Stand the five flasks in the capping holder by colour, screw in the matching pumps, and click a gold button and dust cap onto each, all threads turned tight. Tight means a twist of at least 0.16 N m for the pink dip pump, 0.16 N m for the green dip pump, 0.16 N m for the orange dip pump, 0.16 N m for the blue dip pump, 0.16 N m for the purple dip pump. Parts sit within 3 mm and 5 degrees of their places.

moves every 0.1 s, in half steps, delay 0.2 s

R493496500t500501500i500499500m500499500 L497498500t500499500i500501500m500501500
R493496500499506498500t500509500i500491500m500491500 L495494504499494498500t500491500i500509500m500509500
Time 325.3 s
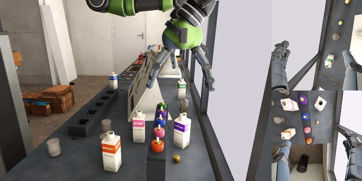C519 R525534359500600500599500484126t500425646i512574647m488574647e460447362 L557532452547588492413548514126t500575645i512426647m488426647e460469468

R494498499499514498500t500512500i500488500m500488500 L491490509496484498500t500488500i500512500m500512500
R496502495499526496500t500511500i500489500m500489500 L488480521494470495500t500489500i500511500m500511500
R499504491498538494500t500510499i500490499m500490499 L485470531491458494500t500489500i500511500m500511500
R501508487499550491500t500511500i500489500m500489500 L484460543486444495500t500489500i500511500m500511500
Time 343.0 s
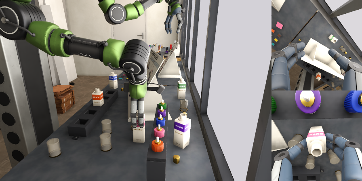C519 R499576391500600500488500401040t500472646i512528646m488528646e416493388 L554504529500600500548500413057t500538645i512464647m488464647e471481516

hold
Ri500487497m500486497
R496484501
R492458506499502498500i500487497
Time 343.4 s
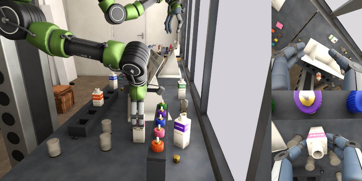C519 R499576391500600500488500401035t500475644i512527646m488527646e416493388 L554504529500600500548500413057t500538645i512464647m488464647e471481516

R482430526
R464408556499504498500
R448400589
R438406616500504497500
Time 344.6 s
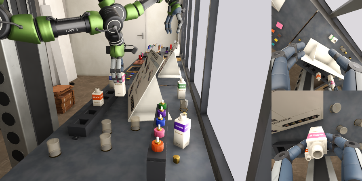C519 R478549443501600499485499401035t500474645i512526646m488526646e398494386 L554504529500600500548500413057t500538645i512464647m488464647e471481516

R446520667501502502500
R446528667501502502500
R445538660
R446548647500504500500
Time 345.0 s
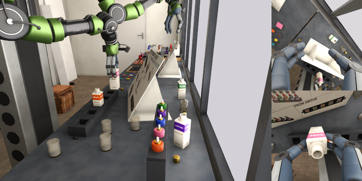C519 R469552471500600499484499401035t500474645i512526646m488526646e407494392 L554504529500600500548500413057t500538645i512464647m488464647e471481516

R453554620
R463554586
R477542551
R489526523
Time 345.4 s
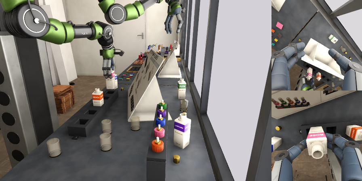C519 R462560493500600498482498402035t500474645i512526646m488526646e413493403 L554504530500600500548500413057t500538645i512464647m488464647e471481516

hold
hold
hold
R497498500
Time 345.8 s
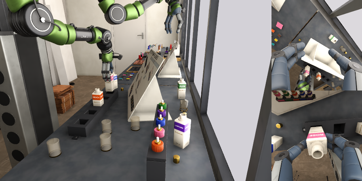C519 R460564496500600498482499402035t500474645i512526646m488526646e414492406 L554504529500600500548500413057t500538645i512464647m488464647e471481516

R497502500
R497518500500502500500
R497536500
R498550497
R498552497
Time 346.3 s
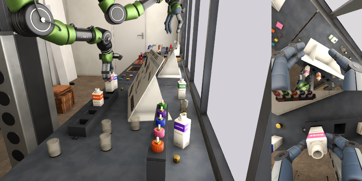C519 R460565496500600498481499402035t500474645i512526646m488526646e414492406 L554504529500600500548500413057t500538645i512464647m488464647e471481516

R499542498
R497528500500500500500
R497514500
hold
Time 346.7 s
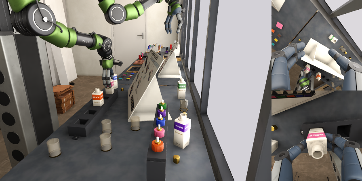C519 R460574496500600498481498402035t500474645i512526646m488526646e416492408 L554504529500600500548500413057t500538645i512464647m488464647e471481516

hold
hold
Rt500507498i500493498m500493498
Rt500501500i500499500m500500501
R499498498t500498500i500502500m500501500
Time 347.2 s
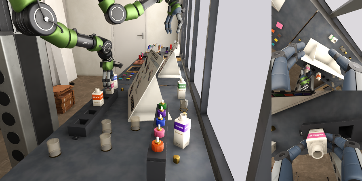C519 R460575496500600498481498402038t500473645i512528646m488528647e416492409 L554504529500600500548500413057t500538645i512464647m488464647e471481516

Rt500497500i500503500m500503500
Rt500496500i500503500m500503500
Rt500494500i500505500m500506500
hold
Rt500496501
hold
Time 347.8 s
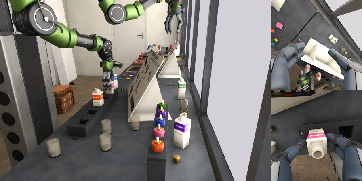C519 R460575496500600498481498402048t500468645i512532646m488533647e416492409 L554504529500600500548500413057t500538645i512464647m488464647e471481516

hold
Rt500499500
hold
R499484498
R503458498503502500500
R514422492506502501500t500497500i500504500m500503500
R534388485509504499500
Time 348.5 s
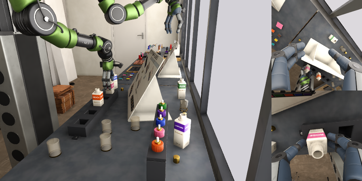C519 R460574496500600498481498402052t500465645i512533646m488534647e415492408 L554504529500600500548500413057t500538645i512464647m488464647e471481516

R557370473509506499500
R580364460509508499500
R596370445509510499500
R607380433506512498500
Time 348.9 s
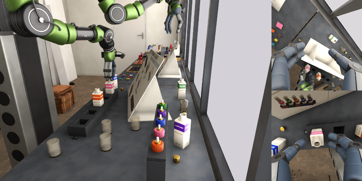C519 R467556493500600503478503402057t500462645i512537646m488536647e414493403 L554504529500600500548500413057t500538645i512464647m488464647e471481516

R611392418504512499500
R613402406504514499500
R612412395502516499500
R609424384502516499500
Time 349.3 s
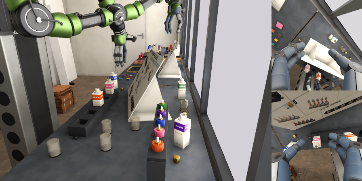C519 R485536482501600507472507404058t500462645i512537646m488537647e418493402 L554504529500600500548500413057t500538645i512464647m488464647e471481516

R604436373499518498500
R599448364497518500500
R592460357494520499500
R586474349493520500500
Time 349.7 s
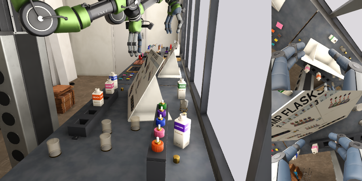C519 R503523463502600509463509408058t500462645i512537646m488537647e424492400 L554504529500600500548500413057t500538645i512464647m488464647e471481516

R578490345492522503500
R572504340492522503500
R565520337491522504500
R558536337490522503500
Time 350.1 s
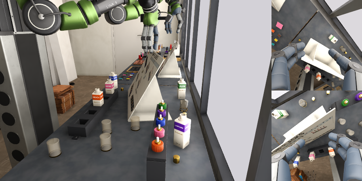C519 R520520435501600505451505413058t500462645i512537646m488537647e430491396 L554504529500600500548500413057t500538645i512464647m488464647e471481516

R551554342488522504500
R542572346487522507500
R535590357487520507500
R529606366487520507500
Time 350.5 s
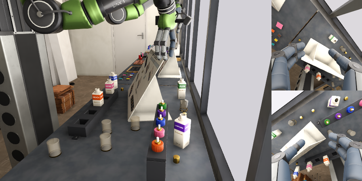C519 R529528408499600500440499420058t500462645i512537646m488537647e434489391 L554504529500600500548500413057t500538645i512464647m488464647e471481516

R521622386487518507500
R517630407489516508500
R509622434490514507500
R505602459492510506500
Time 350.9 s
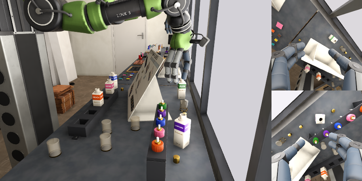C519 R533544389494600494433492427058t500462645i512537646m488537647e439488387 L554504529500600500548500413057t500538645i512464647m488464647e471481516

R500570480494508502500
R497538492496504501500
R496514498
hold
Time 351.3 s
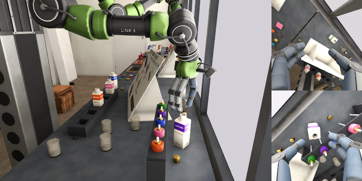C519 R535560382490599491429486431058t500462645i512537646m488537647e443486386 L554504529500600500548500413057t500538645i512464647m488464647e471481516

hold
hold
R500518500
R501536502502498499500
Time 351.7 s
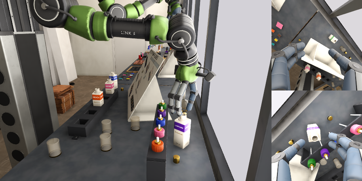C519 R534561382490599490428486432058t500462645i512537646m488537647e443486386 L554504529500600500548500413057t500538645i512464647m488464647e471481516

R500556503
R500562503t500504500i500496500m500496500
R498560501t500512500i500488500m500488500
R497550500t500512500m500488500
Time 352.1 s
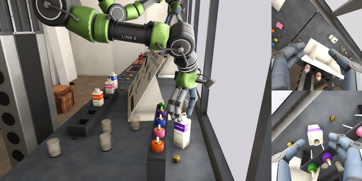C519 R535569382490599491429486431057t500463645i512536646m488536647e446485385 L554504529500600500548500413057t500538645i512464647m488464647e471481516

R499530498t500504500i500497500m500497500
Rt500505499i500497499m500496499
Rt500510497i500492498m500492498
R497500500t500517495i500487497m500486497
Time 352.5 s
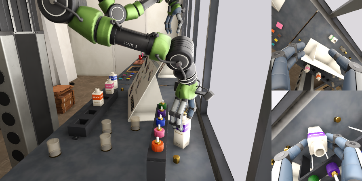C519 R535576382490599491429486431038t500473645i512528646m488528647e449483385 L554504529500600500548500413057t500538645i512464647m488464647e471481516

Rt500515495m500487497
Rt500516495i500487497m500486496
R499484498500498500500
R500458497500496497500
R506420491504490495500i500487497
R510384483507484493500
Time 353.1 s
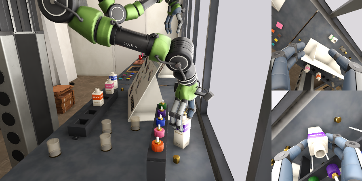C519 R535574382491599491430487430035t500474645i512526646m488526646e448484385 L554504529500600500548500413057t500538645i512464647m488464647e471481516

R504358478507478493500
R482350478507474493500
R445360488505472494500
R402384504504470495500
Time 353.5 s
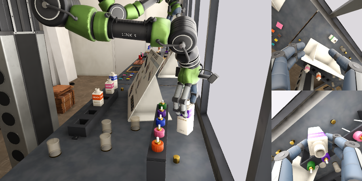C519 R536553380496600493437493423035t500474645i512526646m488526646e442486384 L554504529500600500548500413057t500538645i512464647m488464647e471481516

R366416520500470497500
R343446535497472500500
R332472545496472501500
R331492550494474502500
